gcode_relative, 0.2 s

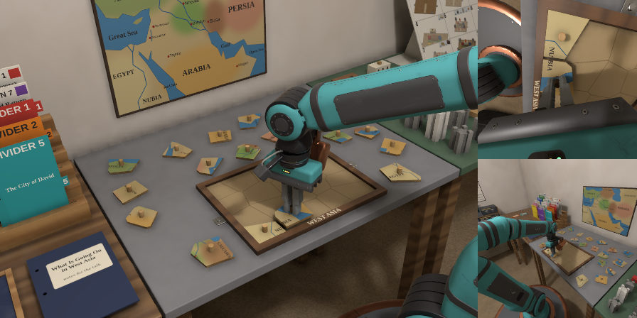R 266 253 38, 0 0 -100, 67 74 0, 10. Camera -534 419 702, 83 -6 -55, -11 -99 -6

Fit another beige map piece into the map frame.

G91 G1 X-0.8 Y0.4 Z-6.3 A0.0 B0.0 C0.0 S0.4
